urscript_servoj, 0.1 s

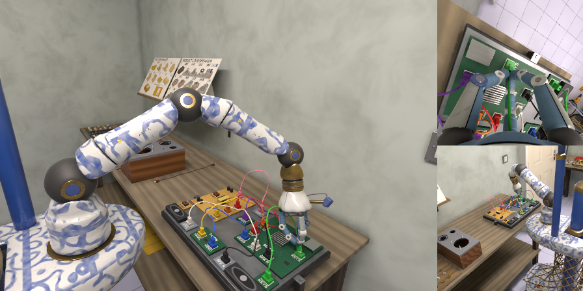R joints 6 55 -32 73 9 53 152, 565 -309 97, -8 -30 -95, -100 4 7, 1, tips 0 -11 148, 6 4 146, -6 4 146. Torso joints 563. Base. Camera 17 -637 588, 57 75 -33, 80 -60 2
servoj([0.1075, 0.9646, -0.5499, 1.2701, 0.1616, 0.9291, 2.6443])
rq_move(253)
set_thumb([0.000, -0.011, 0.148])
set_index([0.006, 0.004, 0.146])
set_middle([-0.006, 0.004, 0.146])
set_torso([0.563])
set_base([0.000, 0.000, 0.0000])

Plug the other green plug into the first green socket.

servoj([0.1161, 0.9144, -0.5085, 1.3528, 0.1258, 0.8364, 2.5086])
rq_move(255)
set_thumb([0.000, -0.008, 0.147])
set_index([0.003, 0.001, 0.145])
set_middle([-0.006, 0.003, 0.145])
set_base([0.000, 0.000, 0.0001])
